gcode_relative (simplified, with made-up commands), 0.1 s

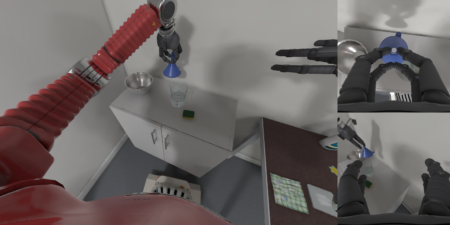R 507 -284 383, 80 49 -35, 53 -85 3, 126, tips 18 -74 147, 18 74 147, -18 74 147, -18 -74 147. L 680 113 250, 42 -6 -91, -14 -99 0, 10, tips 18 13 147, 18 -13 146, -18 -6 144, -18 6 144. Camera 120 15 534, 60 12 -79, 19 -98 0

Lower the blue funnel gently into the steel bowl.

T2 G91 G1 X-1.6 Y23.0 Z-4.9 A-0.1 B-0.1 C2.3 S0.0
